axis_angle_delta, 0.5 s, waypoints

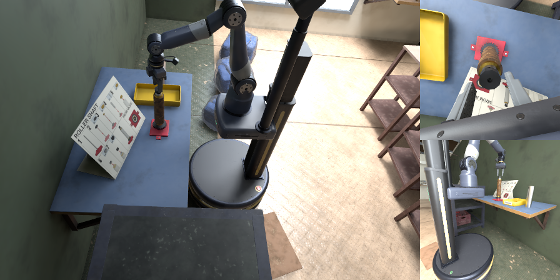R 479 46 1025, -1 0 -100, -42 91 1, 49. Base. Camera 402 1119 1938, -13 -63 -77, -99 7 11

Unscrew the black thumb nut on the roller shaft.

position: -0.1 0.0 -1.5; rotation: 0.17 -0.16 -0.97 0.5
base: 0.0 0.0 0.0
